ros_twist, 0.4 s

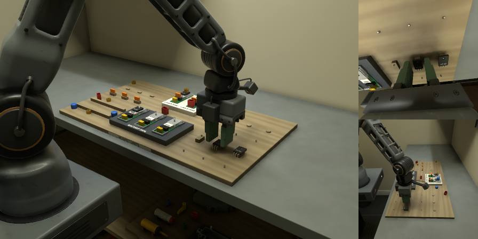R 409 -197 42, 0 1 -100, -5 -100 -1, 29. Base. Camera -215 -549 426, 72 54 -43, 59 -81 -2

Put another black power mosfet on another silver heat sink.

twist: {linear: {x: 0.000, y: 0.000, z: -0.015}, angular: {x: 0.00, y: 0.00, z: 0.00}}
gripper: {position: 0.029}
cmd_vel: {linear: {x: 0.000, y: 0.000}, angular: {z: 0.000}}
